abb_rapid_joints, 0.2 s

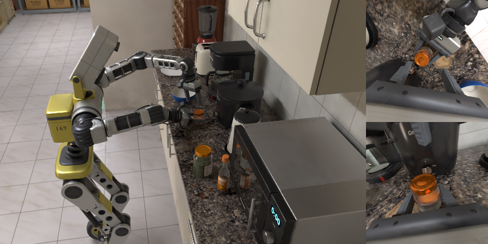R joints 94 -11 -126 74 -161 63 120, 603 120 42, 94 17 -28, 18 -98 1, 58. L joints 102 28 -91 72 -85 87 -102, 573 138 141, 19 -9 -98, -53 83 -17, 75. Torso joints 402. Camera 252 -1388 1042, 14 82 -55, 99 -17 0
T_ROB_R: MoveAbsJ [94.4,-11.3,-126.1,73.6,-160.6,63.1,119.5], vmax, fine, tool0;
T_ROB_R: g_MoveTo 58.3;
T_ROB_L: MoveAbsJ [102.0,27.5,-90.6,71.6,-85.4,86.9,-102.3], vmax, fine, tool0;
T_ROB_L: g_MoveTo 75.2;
Set_torso [401.9];

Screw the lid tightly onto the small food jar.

T_ROB_R: MoveAbsJ [91.8,-13.1,-126.4,66.7,-161.1,59.3,118.3], vmax, fine, tool0;
T_ROB_R: g_MoveTo 48.3;
T_ROB_L: MoveAbsJ [101.7,35.3,-89.7,81.3,-88.9,80.0,-81.4], vmax, fine, tool0;
T_ROB_L: g_MoveTo 78.2;
